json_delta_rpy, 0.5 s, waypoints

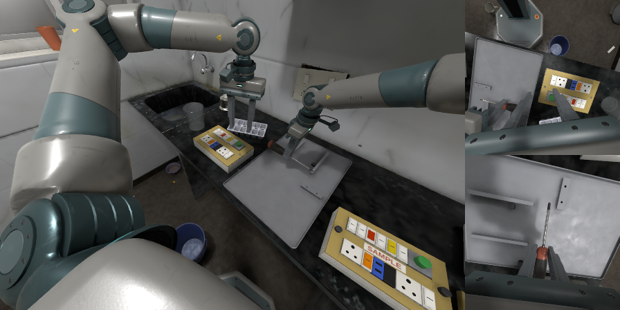R 640 106 920, -2 11 -99, -98 18 4, 27. L 530 279 1065, 0 0 -100, -17 99 0, 54. Base. Camera 123 47 1387, 59 39 -71, 55 -84 0

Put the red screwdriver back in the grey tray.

{"right": {"position": {"x": 0.8, "y": -0.1, "z": -37.8}, "rotation": {"roll": -3.0, "pitch": -1.9, "yaw": -1.9}, "grip": 0.00}, "left": {"position": {"x": 0.6, "y": -0.1, "z": -0.4}}, "base": {"forward": -0.1, "left": 0.0, "turn_left": 0.0}}
